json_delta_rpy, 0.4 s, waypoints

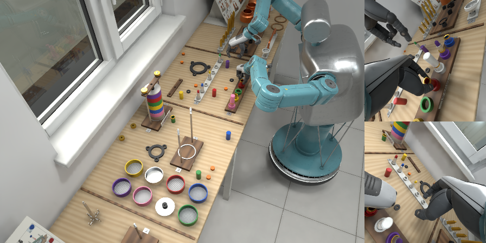R 541 -61 152, 0 0 -100, 100 0 0, 25, tips 15 19 124, 15 75 125, 6 44 74. L 488 31 59, 0 -1 -100, -64 77 -1, 8, tips 15 -31 124, 15 -63 125, 6 -45 63. Base. Camera 541 1281 1177, 15 -63 -76, -98 -17 -5

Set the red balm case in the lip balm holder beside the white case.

{"right": {"position": {"x": 0.4, "y": 0.0, "z": -0.9}, "rotation": {"roll": 0.1, "pitch": 0.4, "yaw": -0.6}, "thumb": {"thumb_x": 0.1, "thumb_y": 0.1, "thumb_z": 0.0}, "index": {"index_x": -0.6, "index_y": -0.6, "index_z": 0.0}, "middle": {"middle_x": 0.0, "middle_y": 0.2, "middle_z": 0.5}}, "left": {"position": {"x": 0.1, "y": -0.1, "z": -8.6}, "rotation": {"roll": 0.2, "pitch": 0.5, "yaw": 0.0}, "grip": 0.06, "thumb": {"thumb_x": -0.1, "thumb_y": 0.0, "thumb_z": 0.0}, "index": {"index_x": 0.0, "index_y": -0.6, "index_z": 0.5}, "middle": {"middle_x": 0.0, "middle_y": -0.1, "middle_z": 0.0}}, "base": {"forward": 0.1, "left": 0.0, "turn_left": 0.0}}
